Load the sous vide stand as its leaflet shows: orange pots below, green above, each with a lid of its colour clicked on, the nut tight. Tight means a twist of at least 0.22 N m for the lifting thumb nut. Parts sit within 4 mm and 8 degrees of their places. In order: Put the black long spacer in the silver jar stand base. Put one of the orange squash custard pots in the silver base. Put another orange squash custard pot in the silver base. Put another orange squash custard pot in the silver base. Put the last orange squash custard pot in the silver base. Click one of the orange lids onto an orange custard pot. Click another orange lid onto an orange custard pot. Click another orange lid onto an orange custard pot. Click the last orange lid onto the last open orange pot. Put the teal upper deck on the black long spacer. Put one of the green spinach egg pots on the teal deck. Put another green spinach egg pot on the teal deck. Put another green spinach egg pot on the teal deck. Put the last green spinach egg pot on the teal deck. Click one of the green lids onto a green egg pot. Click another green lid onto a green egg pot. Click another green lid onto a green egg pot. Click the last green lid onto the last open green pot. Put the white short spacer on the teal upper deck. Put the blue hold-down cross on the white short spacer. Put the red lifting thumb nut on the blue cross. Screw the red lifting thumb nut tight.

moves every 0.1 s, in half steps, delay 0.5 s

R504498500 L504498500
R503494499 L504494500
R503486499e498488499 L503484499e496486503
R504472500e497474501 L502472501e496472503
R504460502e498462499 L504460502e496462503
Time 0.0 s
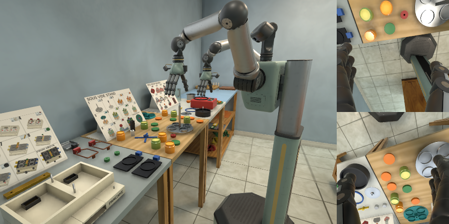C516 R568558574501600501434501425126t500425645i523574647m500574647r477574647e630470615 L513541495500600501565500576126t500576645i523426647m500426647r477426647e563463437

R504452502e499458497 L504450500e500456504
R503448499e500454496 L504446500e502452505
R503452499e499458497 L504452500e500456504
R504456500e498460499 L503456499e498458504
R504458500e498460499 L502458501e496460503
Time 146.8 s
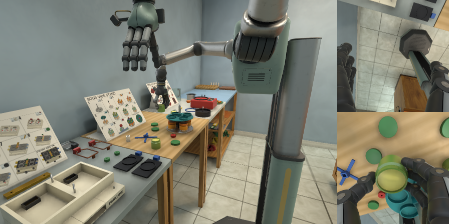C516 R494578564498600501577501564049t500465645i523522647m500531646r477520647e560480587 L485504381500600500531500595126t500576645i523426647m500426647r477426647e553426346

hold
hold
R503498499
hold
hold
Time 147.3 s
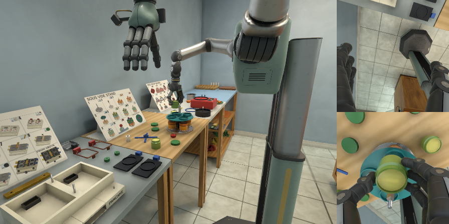C516 R514576565499600500583500556049t500465645i523522647m500531646r477520647e576477594 L485504381499600500531500595126t500576645i523426647m500426647r477426647e553426346

hold
R498500499
R498500499
hold
hold
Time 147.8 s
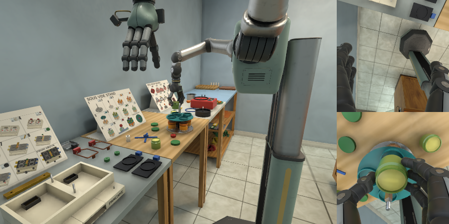C516 R514576565500600500583500556049t500465645i523522647m500531646r477520647e576477594 L485504381499600500531500595126t500576645i523426647m500426647r477426647e553426346

hold
R508512497502500501500
R509528496504500502500
R508538497
R504538497502500501500
R503532499
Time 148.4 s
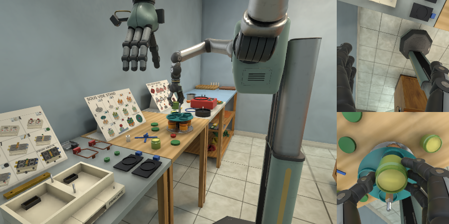C516 R514577565500600500583500556049t500465645i523522647m500531646r477520647e575477594 L485504381499600500531500595126t500576645i523426647m500426647r477426647e553426346

R503522499
hold
R504500500
hold
hold
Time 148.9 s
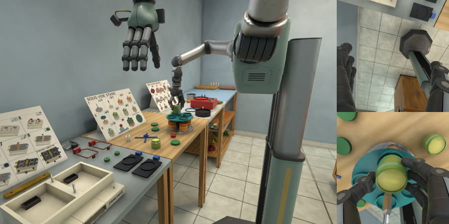C516 R515585565499600502583499556049t500465645i523522647m500531646r477520647e573481594 L485504381499600500531500595126t500576645i523426647m500426647r477426647e553426346

hold
hold
R503500499t500512498i500493498m500494499r500494498
Rt500504500i500498500m500498500r500498500
Rt500499500i500501500m500501500r500501500
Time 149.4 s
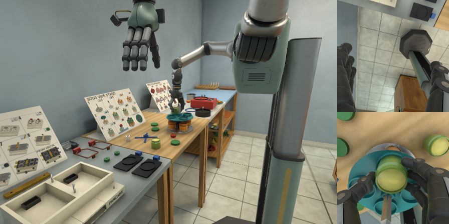C516 R515587565499600502583499556049t500465645i523522647m500531646r477520647e573482594 L485504381499600500531500595126t500576645i523426647m500426647r477426647e553426346

hold
Rt500499500i500501500m500501500r500501500
Rm500501500r500501500
Rt500497500i500503500m500503500r500503500
Rt500493500i500509499m500506500r500510500
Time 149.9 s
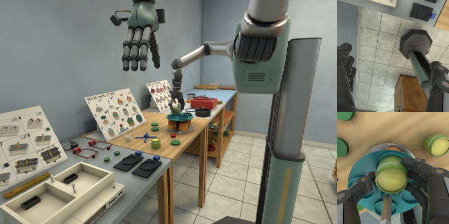C516 R515587565499600502583499556050t500463645i523523647m500531647r477521647e573482594 L485504381499600500531500595126t500576645i523426647m500426647r477426647e553426346

Rt500489500i500517499m500509500r500516500
Rt500492500r500516500
Rt500497500m500504500
Ri500504500
R502494501t500502500i500501500
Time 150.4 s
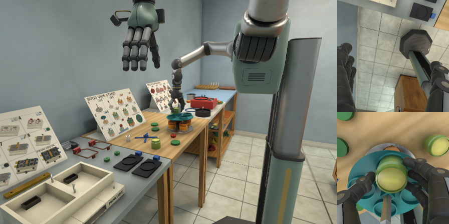C516 R515588565499600502583499556056t500460645i523527647m500534647r477525647e573482594 L485504381499600500531500595126t500576645i523426647m500426647r477426647e553426346

R502474501t500503500
R505454503499504502500t500503500
R523462525499522502500
R546484550498542499500
R566514565496558498500e571516523
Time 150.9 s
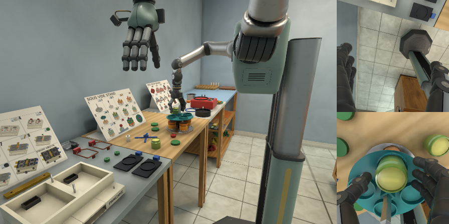C516 R515587565499600502583499556069t500454645i523541646m500541647r477540647e573482594 L485504381499600500531500595126t500576645i523426647m500426647r477426647e553426346

R573538568497566501500e579524522
R576560568498564499500t500503500
R572578561498558495500
R548564542499540497500t500502500
R527548518500520500500
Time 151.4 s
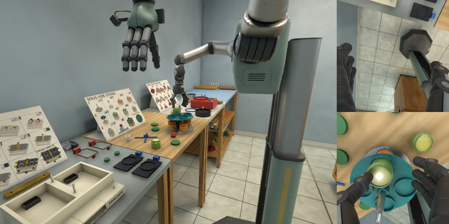C516 R523581573499600501595501530068t500455645i523541646m500541647r477540647e587481598 L485504381499600500531500595126t500576645i523426647m500426647r477426647e553426346

R512526504502508501500
hold
hold
R503498499
R503502499e500512500 Le503508508
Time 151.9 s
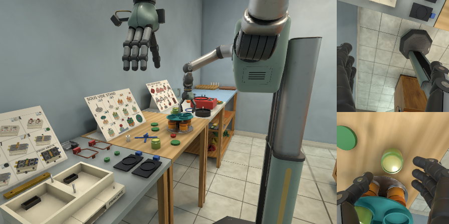C516 R538598587500600499599500487066t500457645i523541646m500541647r477541647e600489601 L485504382500600500531500595126t500576645i523426647m500426647r477426647e552426345

R497514496
R494528495
R492542494
R496550494
R498540495500500500500
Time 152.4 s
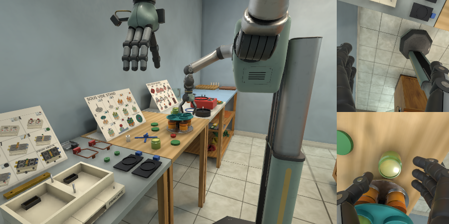C516 R538599586499600500599501486066t500457645i523541646m500541647r477541647e601490601 L485504381499600500531500595126t500576645i523426647m500426647r477426647e553426346

R501524498
R503510499500500500500
R503502499
hold
hold
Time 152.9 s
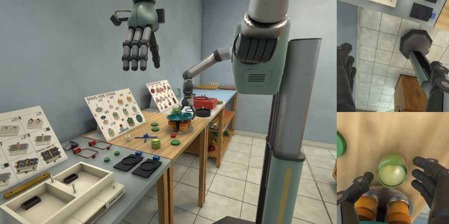C516 R536610585500600500599500486066t500457645i523541646m500541647r477541647e595494600 L485504381499600500531500595126t500576645i523426647m500426647r477426647e553427346

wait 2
R500498500
hold
R501498498
R501498498
hold
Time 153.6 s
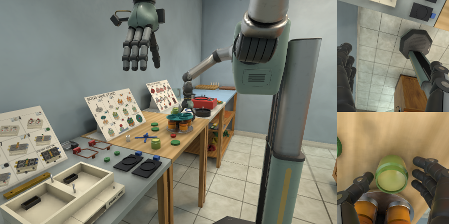C516 R536611585500600500599500486066t500457645i523541646m500541647r477541647e594495600 L485504381499600500531500595126t500576645i523426647m500426647r477426647e553427346

hold
Rt500504500i500496500m500497500r500497500
Rt500505500i500495500m500495500r500495500
Rt500505500i500495500
Rt500505500i500495500m500495500r500495500
Rt500505500i500495500m500495500r500495500
Rt500505500i500495500m500495500r500495500
Rt500505500i500495500m500495500r500495500
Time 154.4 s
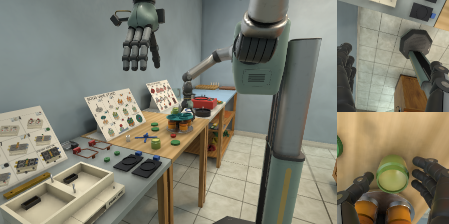C516 R536611585500600500599500486062t500459645i523539646m500539647r477539647e594495600 L485504381499600500531500595126t500576645i523426647m500426647r477426647e553427346

Rt500501500i500495500m500499500r500495500
Ri500495500r500495500
Rt500499500i500495500r500494500
Ri500495500r500495500
Ri500495500r500495500
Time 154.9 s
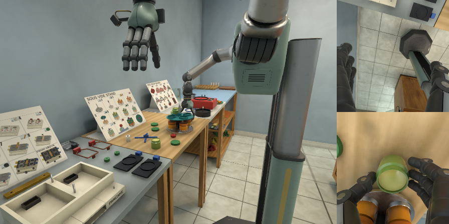C516 R536611585500600500599500486051t500465645i523532647m500533647r477532647e594495600 L485504381499600500531500595126t500576645i523426647m500426647r477426647e553427346

Ri500495500r500494500
Ri500499500r500494500
Ri500501500r500494500
Rt500506499i500497499m500497499r500498499
Rt500513497i500494498m500494499r500496498
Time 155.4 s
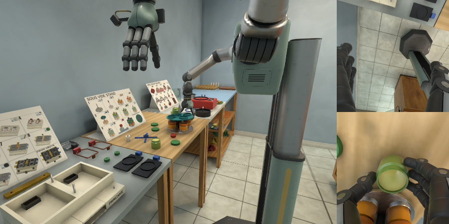C516 R536611585500600500599500486052t500464645i523526647m500534647r477525647e594495600 L485504381499600500531500595126t500576645i523426647m500426647r477426647e553427346

Rt500518496i500491498m500492499r500494497
Rt500516496i500492498r500493497
Rt500516497i500491498m500491499r500492498
R503486499
R503464499
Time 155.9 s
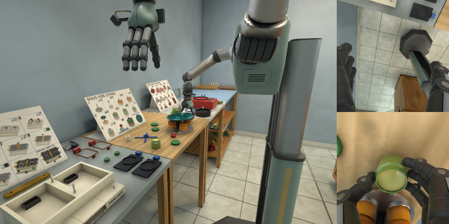C516 R536611585500600500599500486050t500464645i523524646m500532646r477522647e594495600 L485504381499600500531500595126t500576645i523426647m500426647r477426647e553427346

R501432498m500491498
R502400496
R501388485500510500500
R498392463500528500500e509464500
R494414441499546497500
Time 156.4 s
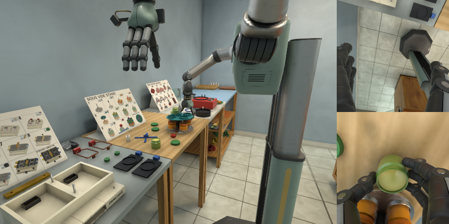C516 R536608585500600500599500486049t500466645i523524647m500532647r477521647e595494601 L485504382500600500531500595126t500576645i523426647m500426647r477426647e553427346

R489442420499562497500
R488466409498572499500
R489480407498572499500e439478487
R491490421498562499500e438472484
R494492441500548500500e451480486
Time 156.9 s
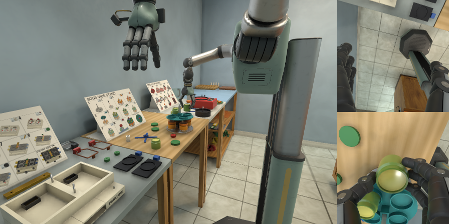C516 R535582578499600500595501467048t500466645i523523647m500532647r477521647e600486601 L485504381499600500531500595126t500576645i523426647m500426647r477426647e553426346

R498496463498530499500
hold
R501498498499502502500
hold
hold
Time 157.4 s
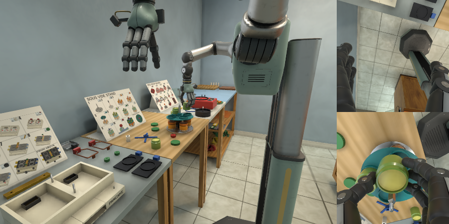C516 R532576557500600501560501420048t500466645i523523647m500532647r477521647e586481598 L485504381500600500531500595126t500576645i523426647m500426647r477426647e553427346

R506514501501500498500
R510530503
R507540504501500498500
R505540503
R503534499502500501500
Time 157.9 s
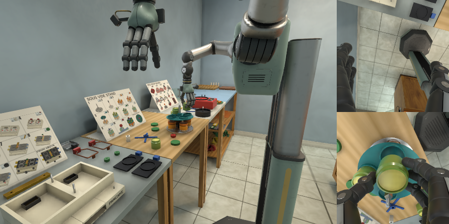C516 R532577555500600500556500417048t500466645i523523647m500532647r477521647e585481598 L485504381499600500531500595126t500576645i523426647m500426647r477426647e553427346

R503522499
R503508499
hold
hold
hold
